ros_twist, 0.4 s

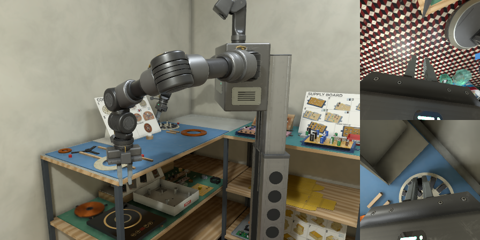R 488 -689 908, 36 15 -92, 39 -92 0, 13. L 500 400 913, 0 0 -100, -94 -35 0, 20. Base. Camera 304 1315 1312, 1 -98 -20, -100 -1 -1

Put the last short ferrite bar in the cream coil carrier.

right_twist: {linear: {x: 0.001, y: 0.001, z: -0.011}, angular: {x: 0.00, y: 0.00, z: 0.00}}
right_gripper: {position: 0.007}
left_twist: {linear: {x: 0.000, y: 0.000, z: 0.000}, angular: {x: 0.00, y: 0.00, z: 0.00}}
left_gripper: {position: 0.020}
cmd_vel: {linear: {x: 0.000, y: 0.000}, angular: {z: 0.000}}
